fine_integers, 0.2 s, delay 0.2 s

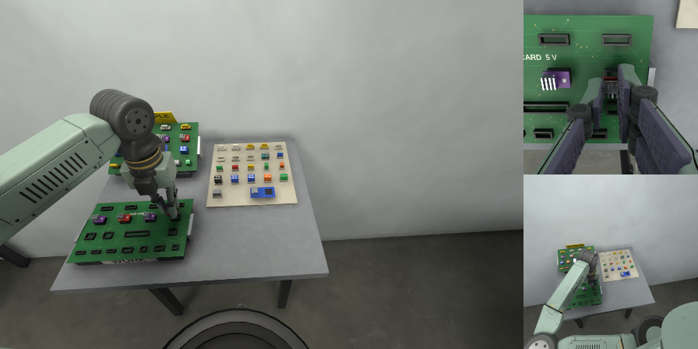R 608 102 78, 0 0 -100, -20 -98 0, 12. Base. Camera 234 -21 528, 67 -18 -72, -26 -96 0
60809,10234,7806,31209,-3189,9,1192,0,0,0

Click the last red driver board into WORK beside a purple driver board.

60933,10217,7165,31212,-3164,21,13,-9,19,1
